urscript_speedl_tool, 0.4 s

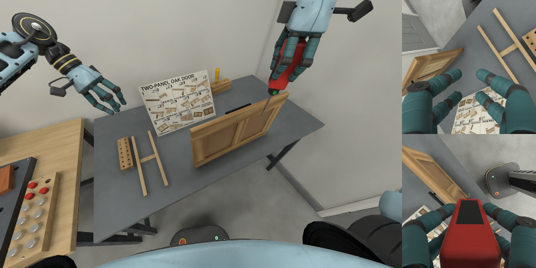R 206 162 335, 0 100 -2, -22 -1 -98, 35, tips 18 -25 131, 19 26 130, -19 25 131, -19 -26 130. L -287 294 356, 49 86 -12, -84 51 21, 19, tips 19 17 131, 19 -17 131, -19 -18 131, -19 18 131. Base. Camera 664, 0 78 63, 100 0 0

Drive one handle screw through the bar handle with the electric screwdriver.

speedl(in_tool([0.001, 0.000, 0.000, 0.00, 0.00, 0.00]), a=5) # right
rq_move(210) # right
set_thumb([0.000, 0.000, 0.000]) # right
set_index([0.000, 0.000, 0.000]) # right
set_middle([0.000, 0.000, 0.000]) # right
set_ring([0.000, 0.000, 0.000]) # right
speedl(in_tool([0.000, 0.000, 0.000, 0.00, 0.00, 0.00]), a=5) # left
rq_move(213) # left
set_thumb([0.000, 0.000, 0.000]) # left
set_index([0.000, 0.000, 0.000]) # left
set_middle([0.000, 0.000, 0.000]) # left
set_ring([0.000, 0.000, 0.000]) # left
set_base([-0.019, -0.041, 0.383])
